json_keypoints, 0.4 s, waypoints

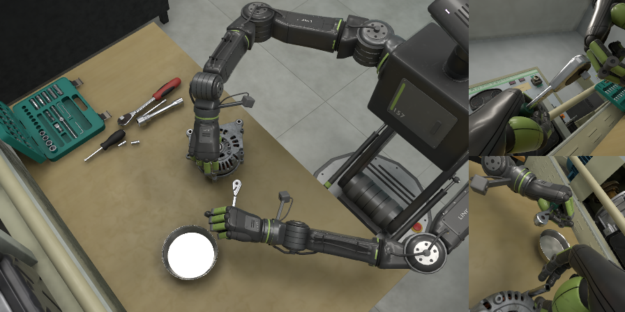R 547 -286 899, 2 -1 -100, 69 72 1, 20, tips 14 29 124, 24 65 125, 6 64 125, -10 41 63, -21 40 56. L 663 -165 905, 63 -63 -46, -30 35 -89, 0, tips 24 -67 106, 21 -45 62, 6 -40 64, -10 -39 62, -18 -34 50. Camera 855 180 1968, -30 -37 -88, -76 65 -1
{"right": {"points": [545.6, -285.7, 1019.2, 533.5, -301.0, 899.1, 561.4, -271.7, 899.4], "thumb": [14.5, 29.1, 124.1], "index": [23.9, 64.6, 125.1], "middle": [6.3, 64.5, 125.2], "ring": [-10.1, 40.7, 62.6], "little": [-21.5, 39.7, 56.1]}, "left": {"points": [588.2, -89.5, 959.8, 660.3, -161.8, 896.0, 666.3, -168.7, 913.8], "thumb": [24.3, -67.0, 105.9], "index": [21.2, -45.2, 62.1], "middle": [5.6, -40.2, 63.8], "ring": [-10.1, -38.7, 61.6], "little": [-17.8, -33.7, 49.5]}}

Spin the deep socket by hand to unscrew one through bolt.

{"right": {"points": [544.2, -285.1, 1020.0, 525.9, -286.3, 899.6, 566.5, -282.9, 900.3], "thumb": [14.5, 29.7, 124.2], "index": [23.9, 64.5, 125.2], "middle": [6.2, 65.3, 125.3], "ring": [-10.0, 40.4, 66.0], "little": [-21.7, 39.5, 59.3]}, "left": {"points": [588.5, -89.8, 960.2, 660.5, -161.9, 896.1, 666.5, -168.9, 913.8], "thumb": [25.8, -84.0, 90.5], "index": [20.2, -40.4, 60.2], "middle": [5.7, -40.3, 63.8], "ring": [-11.1, -40.9, 58.3], "little": [-16.0, -36.4, 49.2]}}
